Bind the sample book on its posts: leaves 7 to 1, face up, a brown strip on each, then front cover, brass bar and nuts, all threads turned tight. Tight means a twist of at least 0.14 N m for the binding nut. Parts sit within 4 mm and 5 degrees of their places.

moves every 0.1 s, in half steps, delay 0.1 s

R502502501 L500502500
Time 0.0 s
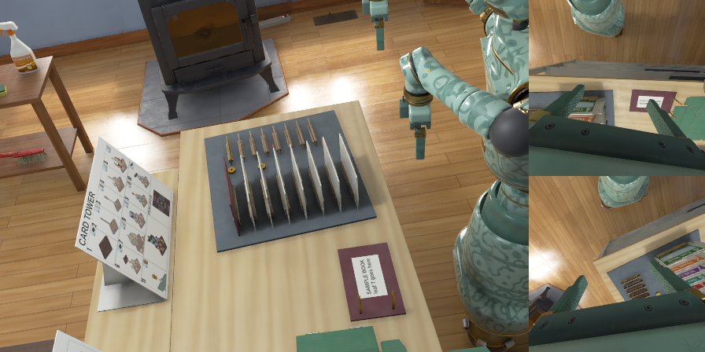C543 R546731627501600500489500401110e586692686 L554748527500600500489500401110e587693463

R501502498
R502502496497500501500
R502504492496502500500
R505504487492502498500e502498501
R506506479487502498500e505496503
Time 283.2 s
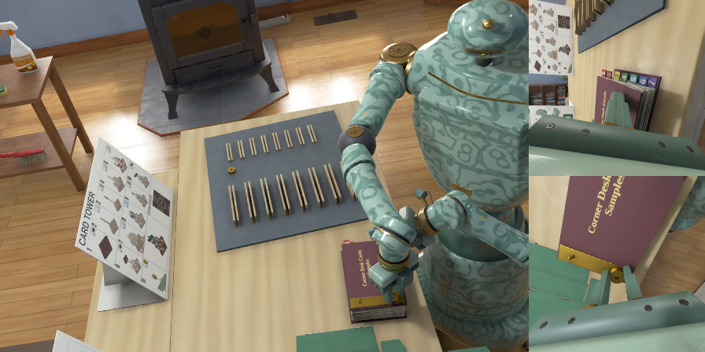C543 R529797451499600499582501557024e517739523 L524799492421561513560580490000e630796464

hold
hold
Re499484497
Re501472498
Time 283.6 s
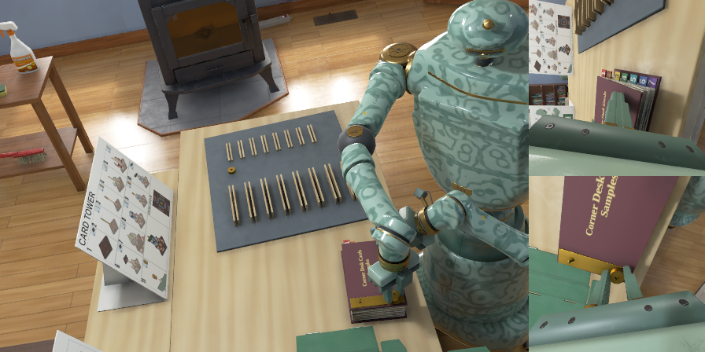C543 R529797451499600499584501554024e517739523 L524799492421561513560580490000e630796464

Re504472497
hold
R504504502
hold
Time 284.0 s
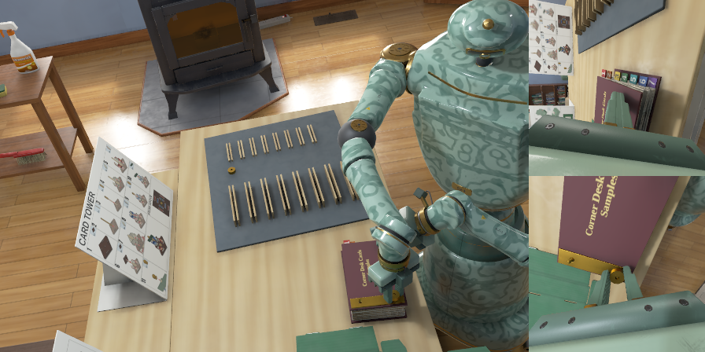C543 R529797451499600499584501554024e517734522 L524799492421561513560580490000e630796464

hold
R504500502500500500514
R504494502500498500500
R504474502500488500500
R497456501500476500500
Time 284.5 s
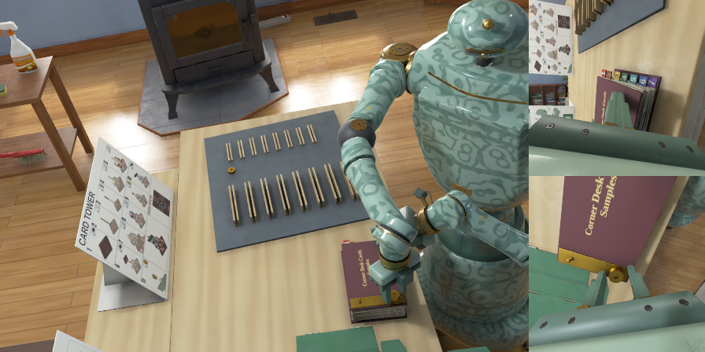C543 R529796451499600499583501556038e517734522 L524799492421560513560580490000e630796464

R488456501501466498500
R473464504501460498500e488480505
R445476515500456500500
R420488529502456501500
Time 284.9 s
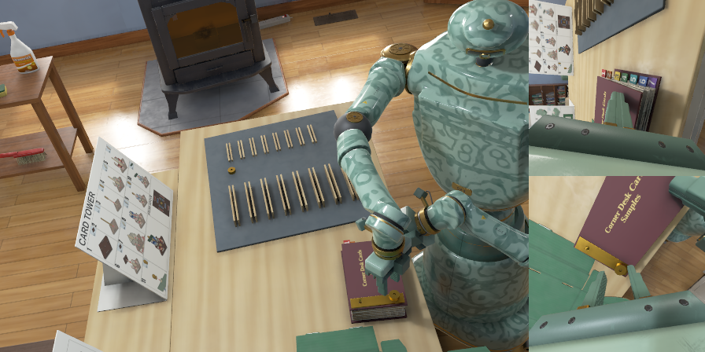C543 R525787452500600499565501576038e515729523 L524799492421560513560580490000e630796464

R410490548502456501500
R412488567500456500500
R429482587500456500500
R452480599501456498500
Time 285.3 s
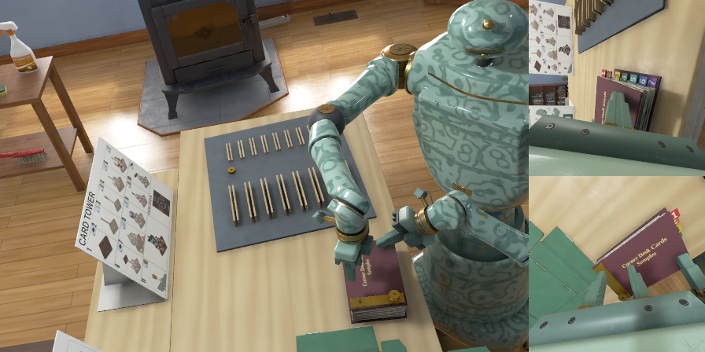C543 R504783466500600499531501595038e495729539 L524799492421561513560580490000e630796464

R476478604501454498500e431484595
R491480605503456499500
R490482603502456501500
R482488601503456499500
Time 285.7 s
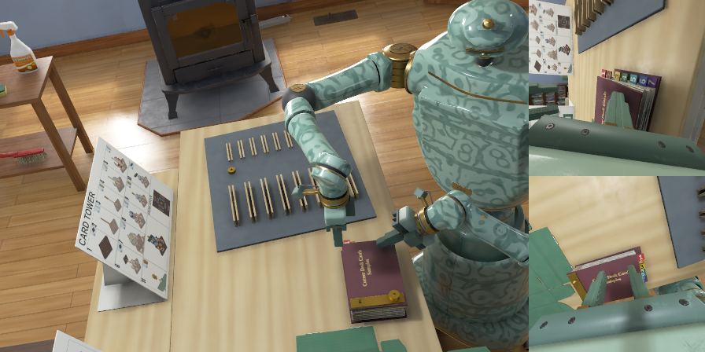C543 R500778487500600498501502600038e484726556 L524799492421561513560580490000e630796464

R468494598503462499500
R453500597503468499500
R441508593503478499500
R430512592503488499500
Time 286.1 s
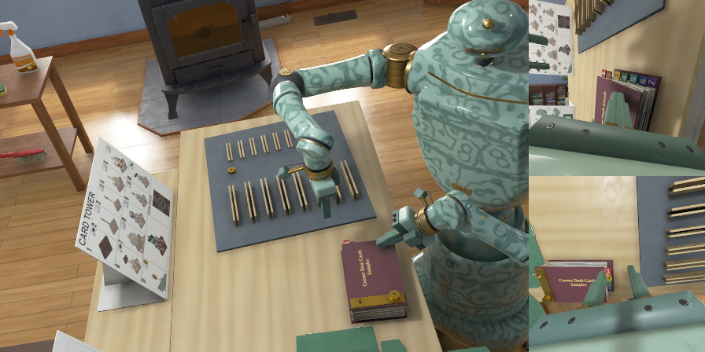C543 R491777508500600498474502597038e477728577 L524799492421561513560580490000e630796464

R426512592
R427512591503500499500
R427512591
R425514590
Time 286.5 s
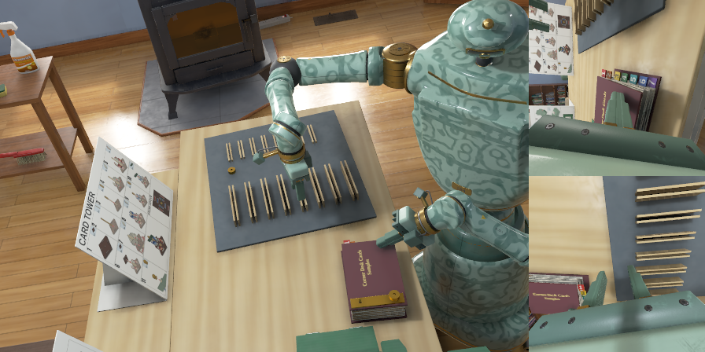C543 R475779528501600499471501596038e476731599 L524799492421561513560580490000e630796464

R425512590
R427512591
R425512590502500501500
R426512588
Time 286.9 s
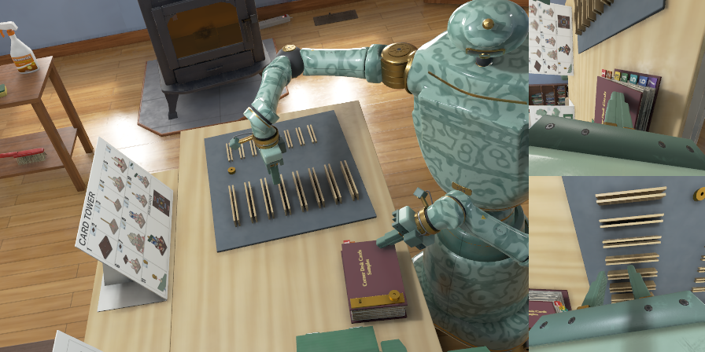C543 R456781551501600499471501596038e481734619 L524799492421561513560580490000e630796464

R428512589
R427512591502500501500
R424512592
R426514588
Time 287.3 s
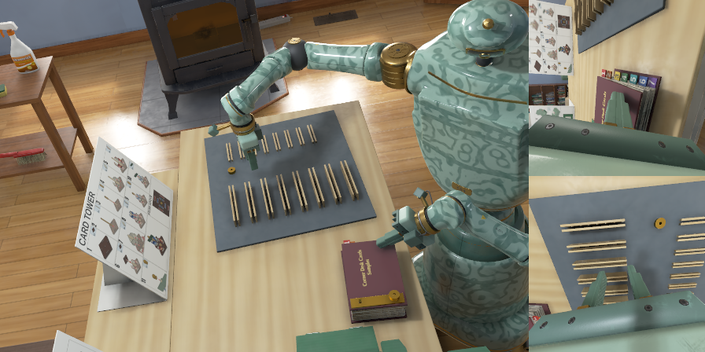C543 R440783571501600499470501596038e484734628 L524799492421561513560580490000e630796464

R430520585502500501500
R435528579
R449536561
R462540544
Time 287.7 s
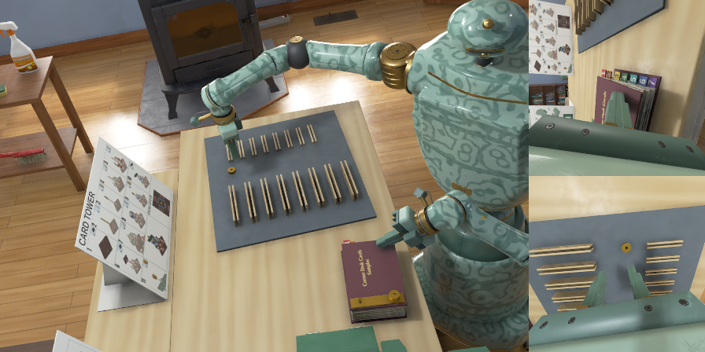C543 R427788586501600500471501596038e485735629 L524799492421561513560580490000e630796464

R479538523
R492530507
R497520501
hold
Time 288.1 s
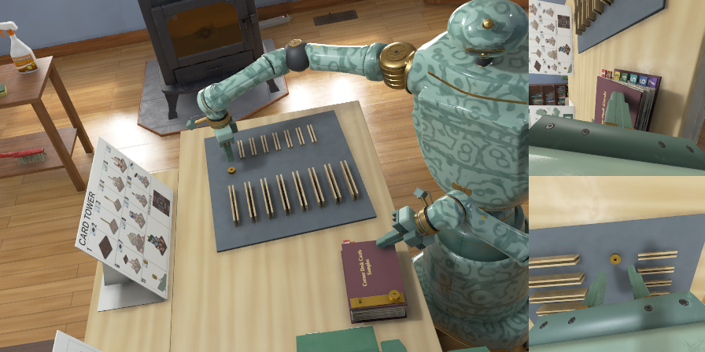C543 R422795591501600500471501596038e485737628 L524799492421561513560580490000e630796464

R501504498
hold
hold
hold
R500514500
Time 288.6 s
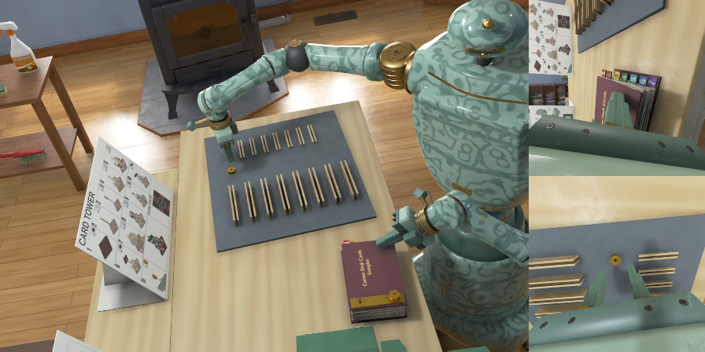C543 R422796591500600500471500596038e485737628 L524799492421561513560580490000e630796464

R498526499
R497542496
R496556494502500501500
R497558496e495508488
